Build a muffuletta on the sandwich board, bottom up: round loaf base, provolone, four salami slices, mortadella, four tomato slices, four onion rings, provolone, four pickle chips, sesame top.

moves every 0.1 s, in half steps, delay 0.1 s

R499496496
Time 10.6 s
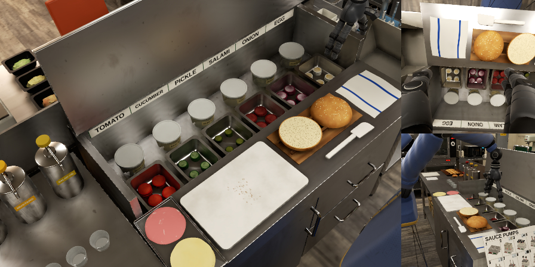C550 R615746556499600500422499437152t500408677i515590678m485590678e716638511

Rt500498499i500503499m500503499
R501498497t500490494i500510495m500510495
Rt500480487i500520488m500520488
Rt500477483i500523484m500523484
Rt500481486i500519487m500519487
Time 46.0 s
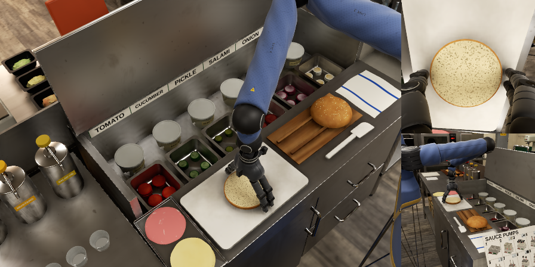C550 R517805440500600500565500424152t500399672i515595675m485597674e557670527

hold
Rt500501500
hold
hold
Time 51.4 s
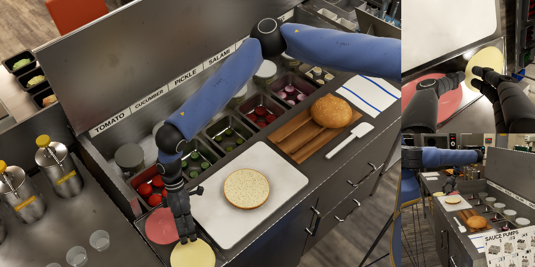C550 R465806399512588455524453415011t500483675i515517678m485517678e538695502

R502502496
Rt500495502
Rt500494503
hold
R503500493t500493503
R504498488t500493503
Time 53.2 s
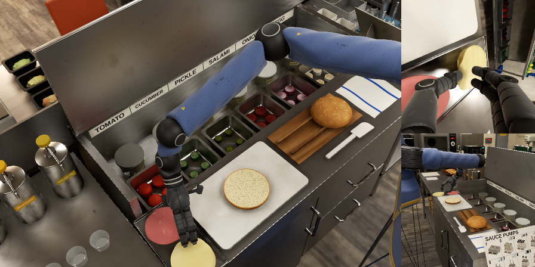C550 R467801393517575437520434427018t500477678i515517678m485517678e542703507

R508490470514500503500t500503499
R508502470514500503500t500503499
R508510473513500505500
R506514477513500505500t500502499
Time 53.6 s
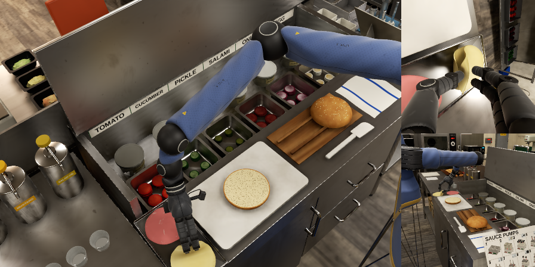C550 R468800388515581444522442421015t500480677i515517678m485517678e539699503

R503516486511500502500
R502516492
R504512495
hold
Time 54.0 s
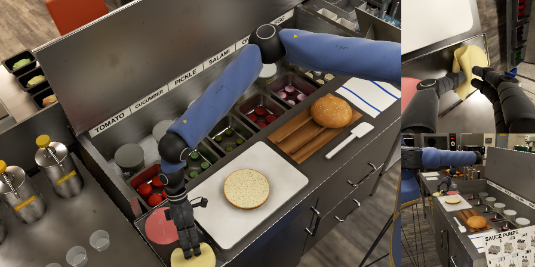C550 R469804385514585449523447418013t500482676i515517678m485517678e537698499

hold
R501498497
Rt500499500
hold
hold
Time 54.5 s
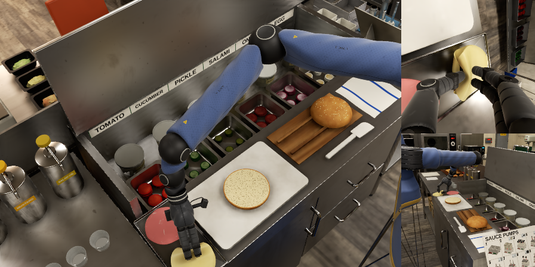C550 R469805385514585449523447418013t500482676i515517678m485517678e537699499

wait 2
R503498493512500504500t500497500i500503500m500502500
R504498488527500508500
R503498483536500509500t500496501i500502500
R504500485537500508500t500498501
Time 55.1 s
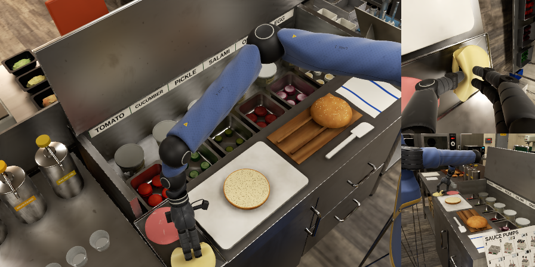C550 R469805385512590457524455414017t500480676i515519678m485519678e535695495

R503502491537500508500
R503502493536500509500t500503500i500497500m500497500
R502502496527500508500t500503499i500498500m500498499
R501498497518500505500t500503500i500498500m500497500
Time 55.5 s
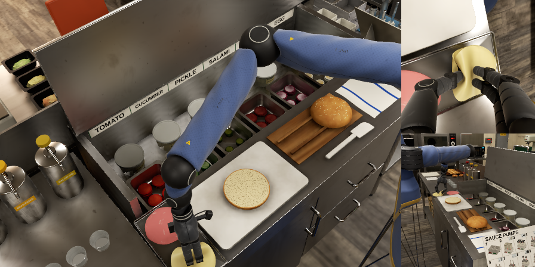C550 R470806384505598482526481405017t500479677i515519678m485519678e528685481

R501500502m500499500
R499498503t500502499i500498499m500498499
R499498503t500506498i500495499m500495499
R501496502t500508497i500493498m500493498e500500500
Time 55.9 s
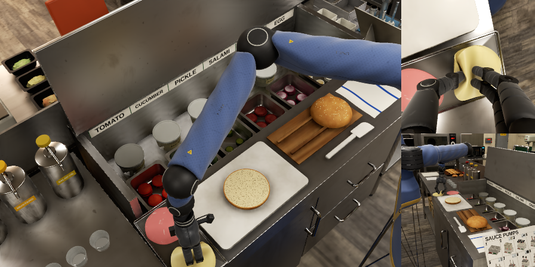C550 R469806384503599489526489404012t500482676i515517678m485516678e527683476

R502496499497500499500e501496502
Rt500505499i500496499m500496499
R502498499500500500500i500497499m500497499
Rm500496499
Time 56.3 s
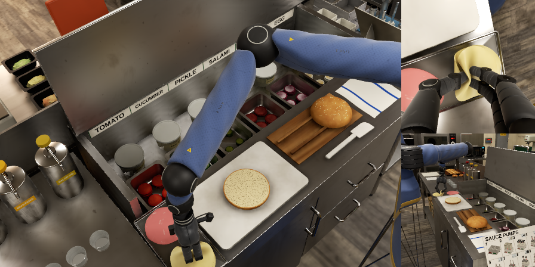C550 R469806385503599488526488404000t500488674i515512676m485511677e527682477

R501498497t500504499i500497499
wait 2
R502498499i500496499m500495498
R501496497
R503480491
R506460484
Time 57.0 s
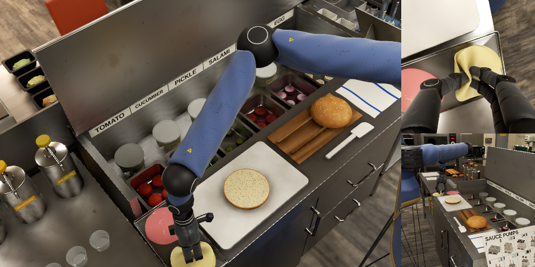C550 R469806385503599488526488404000t500489675i515511676m485511677e527682477

R507446483m500496499
R511440488503502501500
R519436506503506501500
R525434526506510501500i500497499
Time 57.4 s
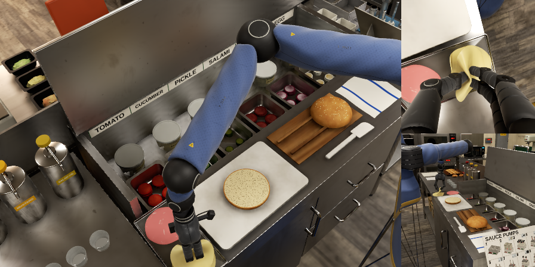C550 R471796382503599489525489404000t500489675i515511677m485511677e527676477

R529440546507514500500e520444532
R531440552507516500500e524422527
R532440553507516500500e527428532
R534440552507514500500e527448535
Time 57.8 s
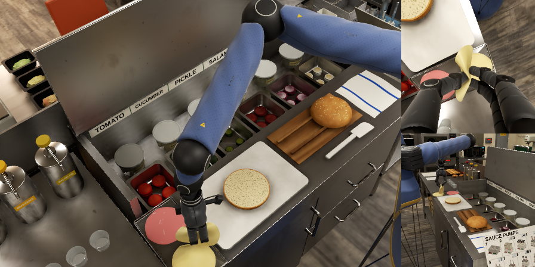C550 R476783391500600493516493402000t500489675i515511677m485511677e532663484

R532444553507514500500e529448536
R533448555506516498500e533430526
R538458559506516498500e536440534
R545470561506514498500e536470548
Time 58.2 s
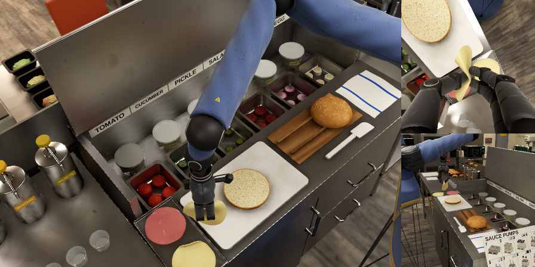C550 R483771404499600498505498400000t500489675i515511677m485511677e539648492

R547484565503512498500e538488559
R548496566502510499500e540496562
R551502567500510500500e544504567
R551504567501510497500e544510567
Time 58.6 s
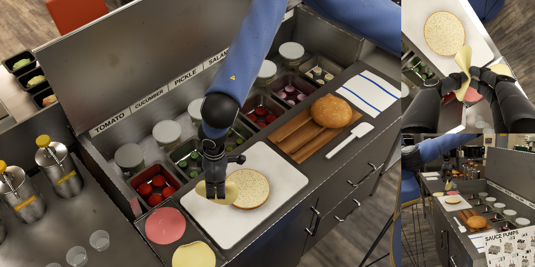C550 R493767419499600500495500400000t500489675i515510677m485511677e548643505

R551504567501510497500e547508565
R549506564502510499500e548508562
R550504562500510500500e552506561
R552504564500510500500
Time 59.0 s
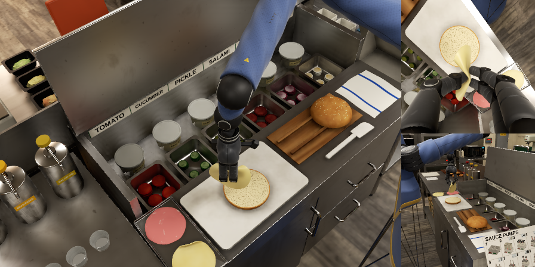C550 R503768434499600500488500401000t500489675i515510676m485511677e558644519

R551504567502510499500
R551506567502510499500
R549504564502508499500e560508556
R545504559502508499500e559504549
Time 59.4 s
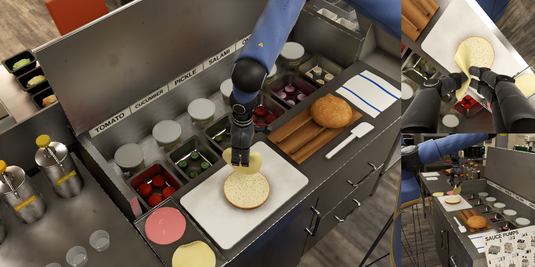C550 R514770449499600500480500402000t500489675i515510676m485511677e570646533

R536502545500508500500e549506539
R526500531
R515498514501502497500
hold
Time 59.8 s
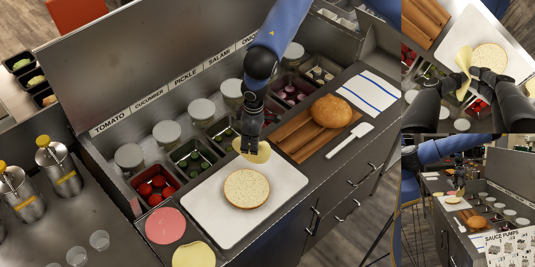C550 R521771460499600500475499403000t500489675i515510676m485511677e581647542

hold
hold
hold
hold
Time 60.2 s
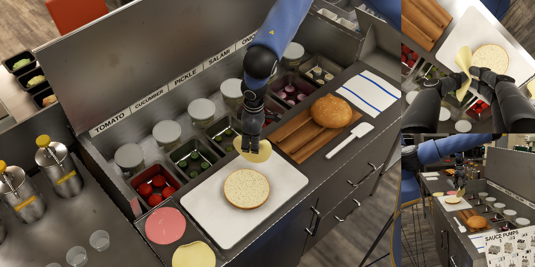C550 R522771461500600500475500403000t500489675i515510676m485511677e581647542

hold
hold
hold
hold
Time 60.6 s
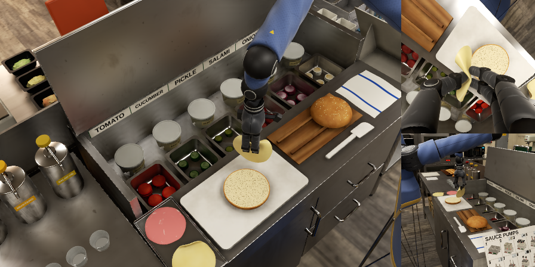C550 R522771461500600500475500403000t500489675i515510676m485511677e581647542

hold
hold
hold
hold
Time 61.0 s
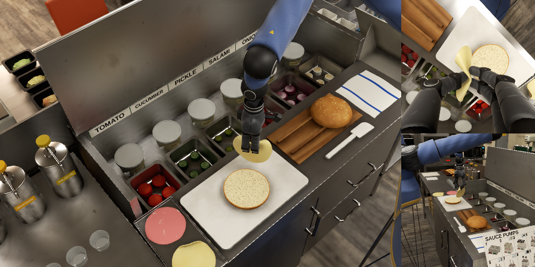C550 R522771461500600500475500403000t500489675i515510676m485511677e581647542

hold
hold
hold
hold
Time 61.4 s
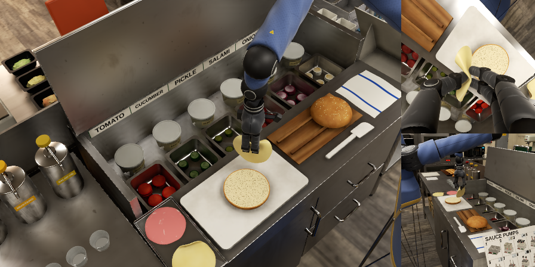C550 R522771461500600500475500403000t500489675i515510676m485511677e581647542

hold
hold
hold
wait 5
R501510494
